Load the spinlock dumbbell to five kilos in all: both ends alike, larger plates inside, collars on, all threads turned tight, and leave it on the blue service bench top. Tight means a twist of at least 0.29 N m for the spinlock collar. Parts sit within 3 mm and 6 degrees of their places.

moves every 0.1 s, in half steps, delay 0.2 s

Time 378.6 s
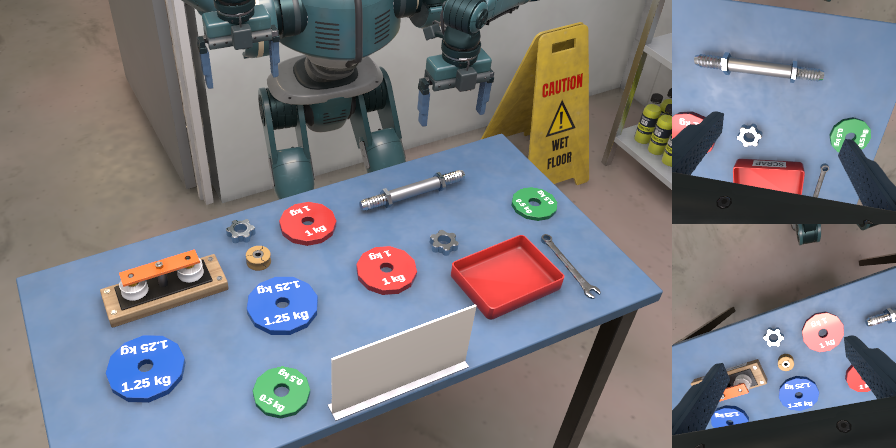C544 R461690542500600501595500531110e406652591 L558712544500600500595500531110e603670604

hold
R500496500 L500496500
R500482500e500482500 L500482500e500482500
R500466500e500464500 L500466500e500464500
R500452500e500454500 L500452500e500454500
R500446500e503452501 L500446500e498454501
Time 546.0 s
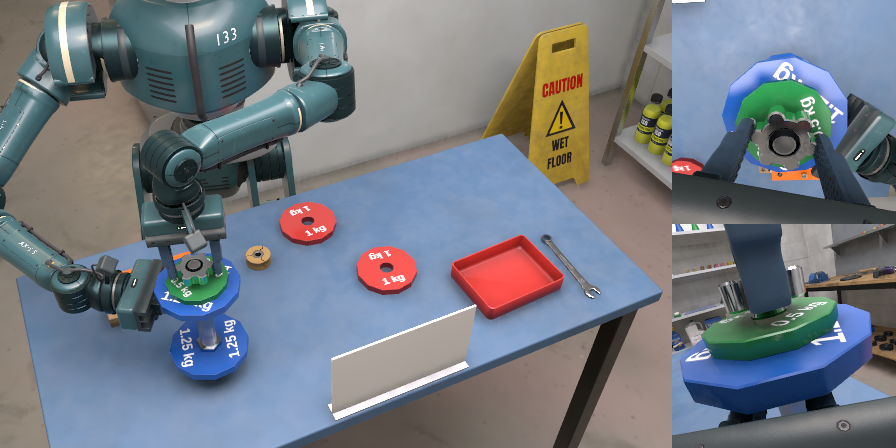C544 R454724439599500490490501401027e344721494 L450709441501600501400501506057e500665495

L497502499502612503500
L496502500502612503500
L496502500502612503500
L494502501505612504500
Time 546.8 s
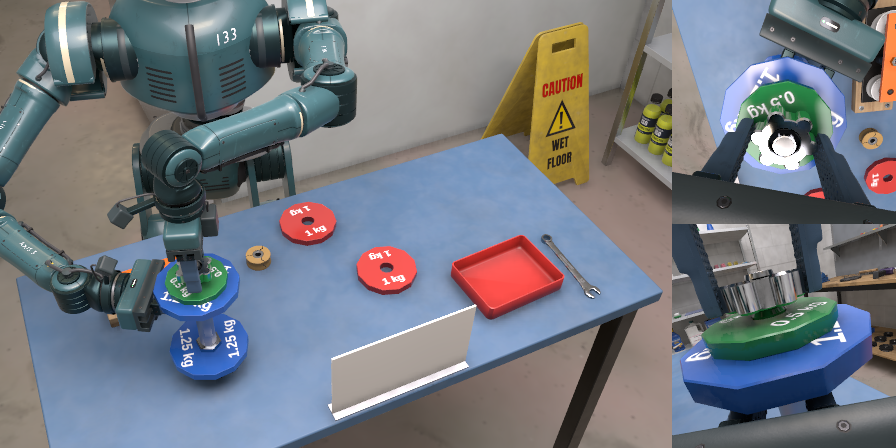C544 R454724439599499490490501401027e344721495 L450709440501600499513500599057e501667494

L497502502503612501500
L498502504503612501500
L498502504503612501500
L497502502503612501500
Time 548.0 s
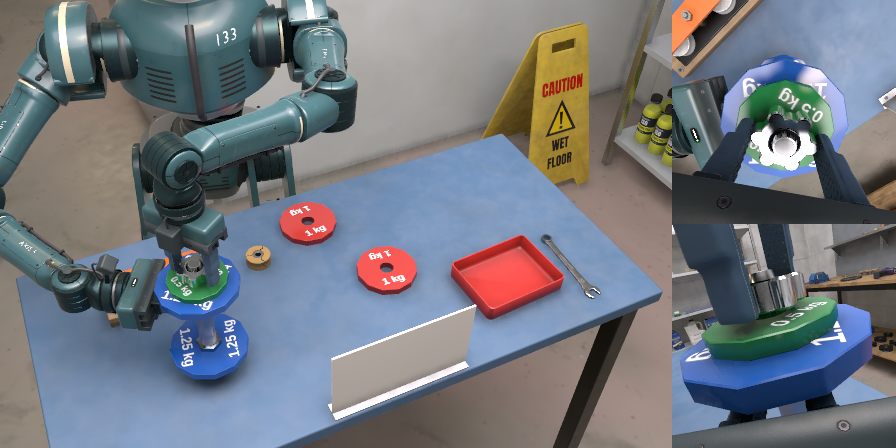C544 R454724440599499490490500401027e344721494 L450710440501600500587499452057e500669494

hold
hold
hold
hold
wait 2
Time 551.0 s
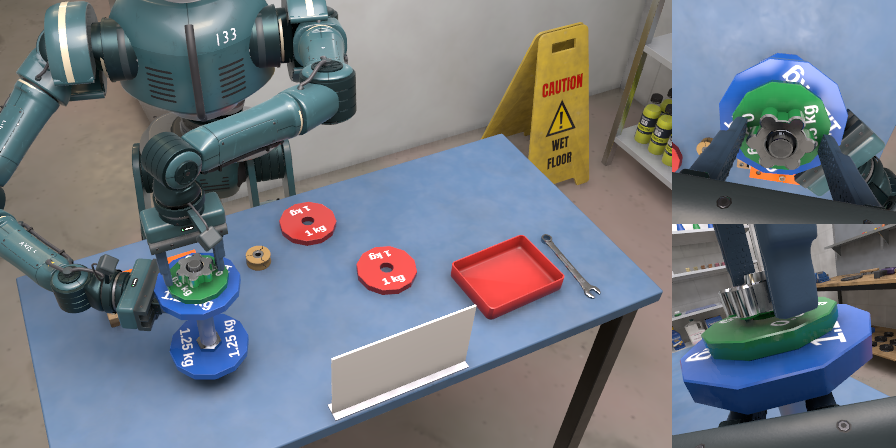C544 R454724440600500490490500400027e344721494 L450710440500600501411500454068e500665495

L500500500500390500500e500486504
L500500500500390500500
L500498500499388498500
L498500501500388500500
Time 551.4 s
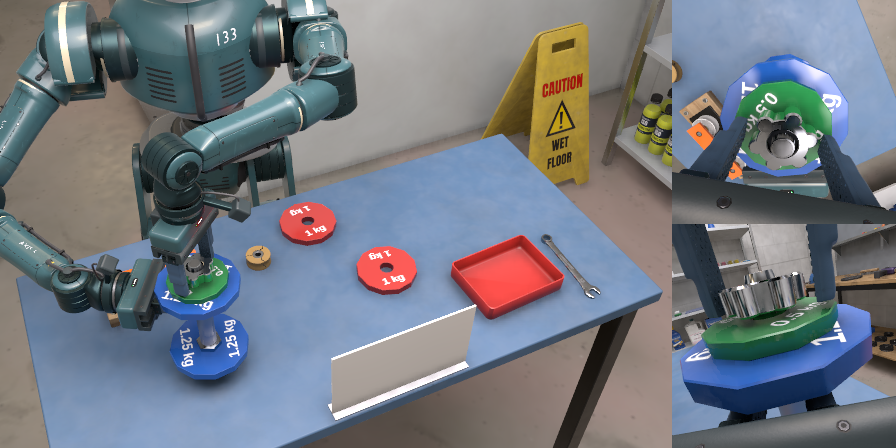C544 R454724440600500490490500400027e344721494 L450710440500600501484501401068e500663495

L500500500500396500500
L502500499500434500500
L500498500
hold
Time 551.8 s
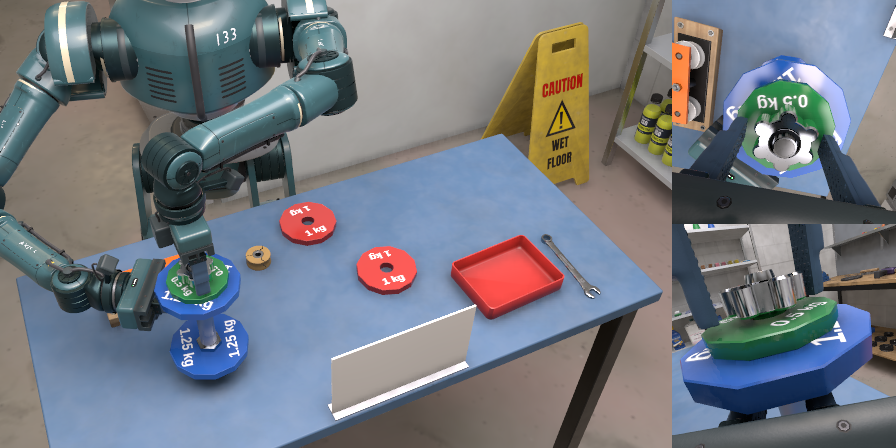C544 R455724440600500490490500400027e344721494 L450710440500600501551501414068e500662496

L500500500500500500464
hold
hold
hold
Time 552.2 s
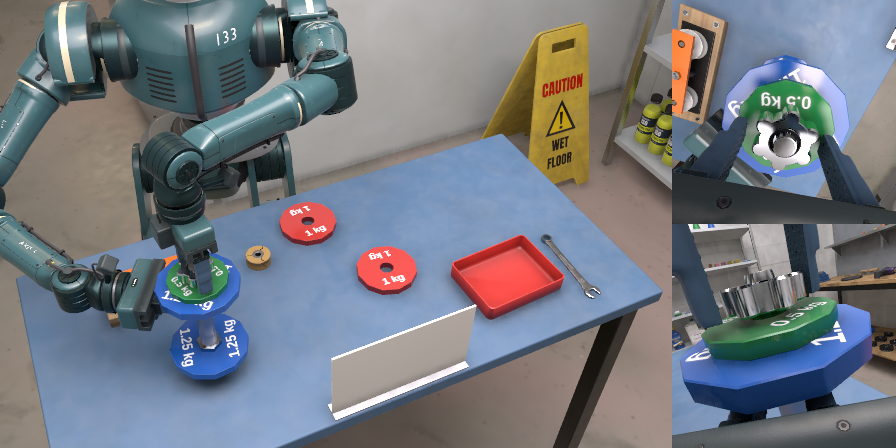C544 R454724440600500490490500400027e344721494 L450710440500600501552501415059e500662496

hold
hold
L500500500500508500500
L500500500500546500500
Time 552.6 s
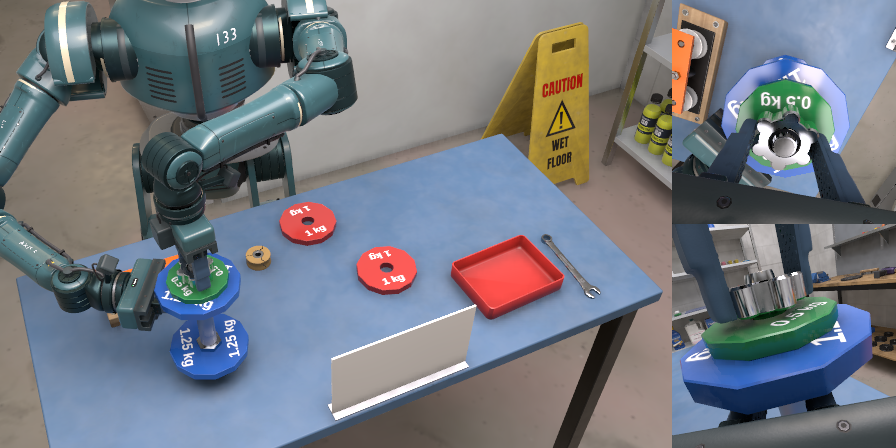C544 R454724440600500490490500400027e344721494 L450710440500600501552501415052e500662496

L500500500500588500500
L500500500500610500500
L500500500501614502500
L500500500501612502500
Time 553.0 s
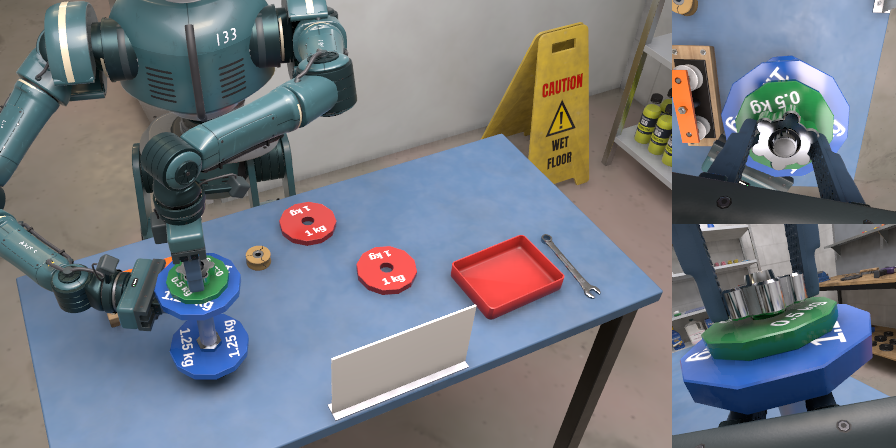C544 R455724439599500490490500401027e344721494 L450710440501600501500501400051e500663495

L500500500501612502500
L500500500501614502500
L500500500501614502500
L499500498501614502500
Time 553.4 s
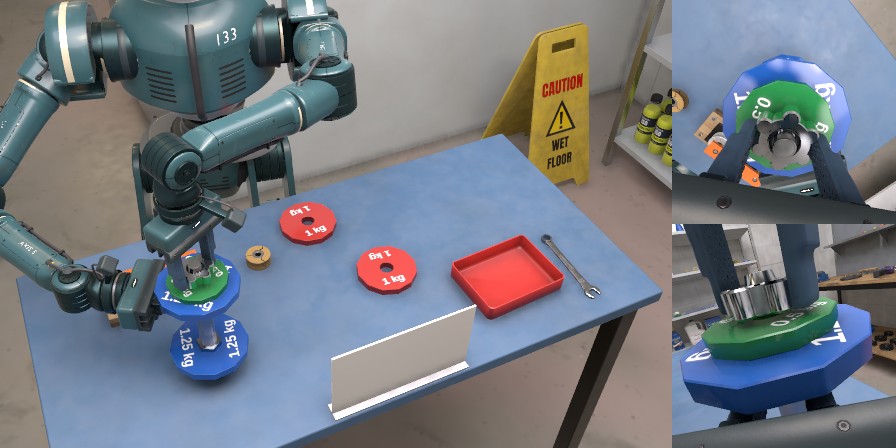C544 R454724439599500490490500401027e344721494 L450710440501600501434501425052e500664495

L497500499501612502500
L497500499501612502500
L497500499500614504500
L497500499502614503500
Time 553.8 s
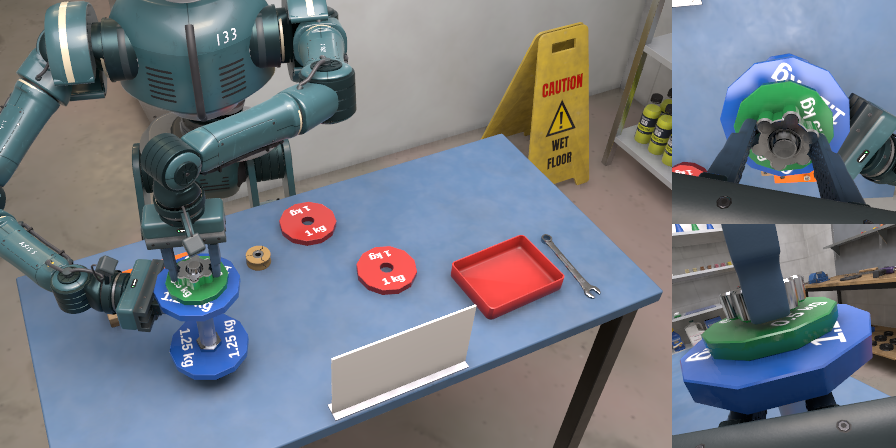C544 R454724439599499490490501401027e344721494 L450710440502600501400502509051e500665495

L497500499502614503500
L496500500502614503500
L496500500502614503500
L494500501502614503500
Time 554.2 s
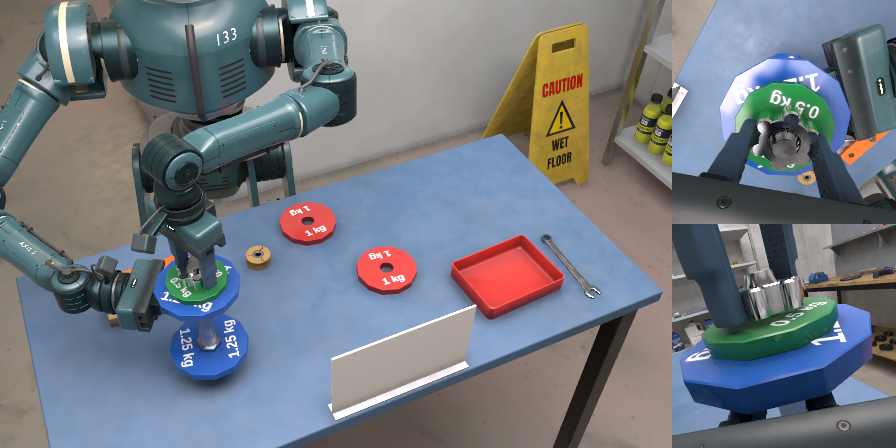C544 R454724439599499490490501401027e344721494 L451711440502600500440501580051e501667494

L495500503504614502500
L495500503504614502500
L495500503504614502500
L495502503505614501500
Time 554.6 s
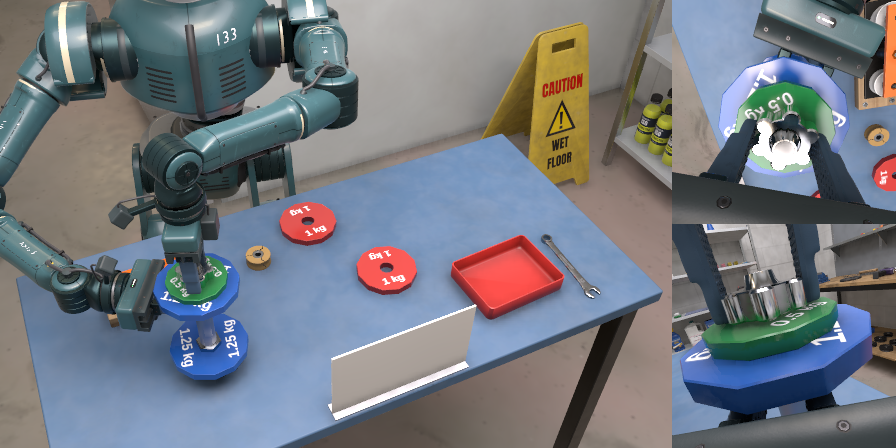C544 R454724439599499490490500401027e344721495 L451711440501600499519501598051e501668494

L495502503505614501500
L496502505504614500500
L496502505503614501500
L498502504503614501500
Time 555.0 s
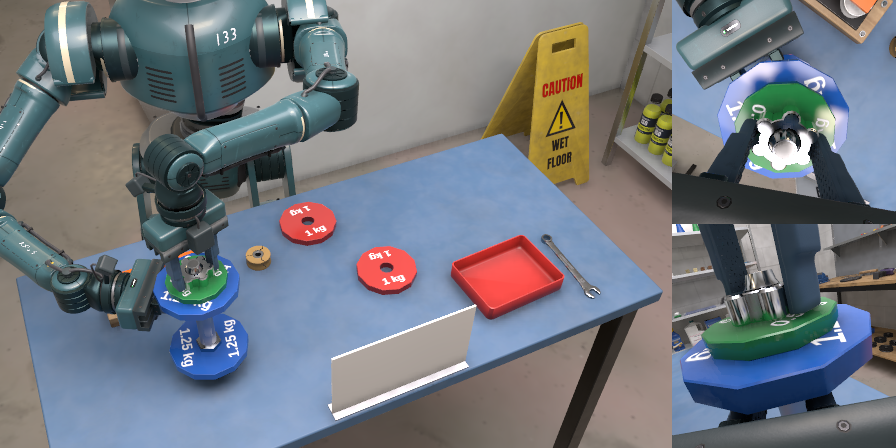C544 R454724439599499490490500401027e344721495 L450711440500600499586500552051e501669494

L498502504504614500500
L498502504504616500500
L498502504503608501500
L497502502500570500500
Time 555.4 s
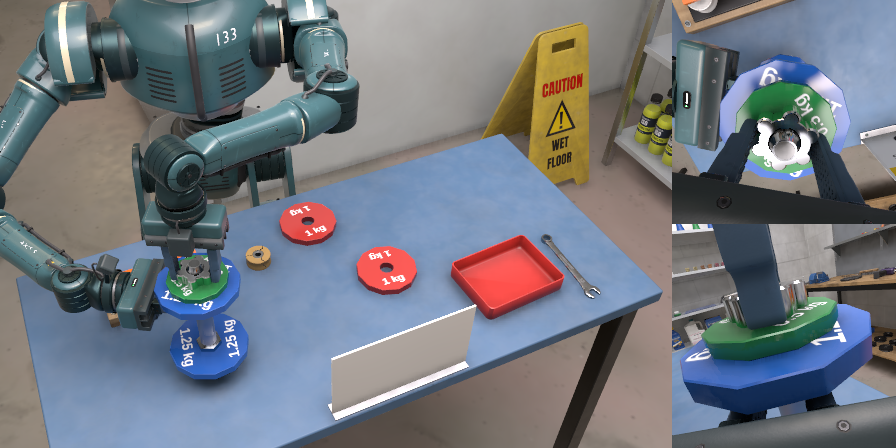C544 R454724440599499489489500401027e344721495 L450711440500600500596500472052e501669494

L497502502500526500500
hold
hold
L498502501500504500516
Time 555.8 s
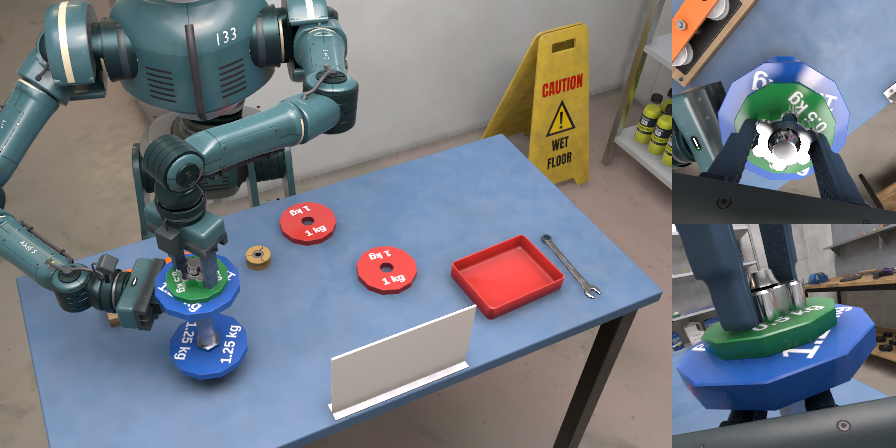C544 R454724440599499490490500401026e344721495 L450711440500600500583500445052e501670494

hold
hold
hold
hold
hold
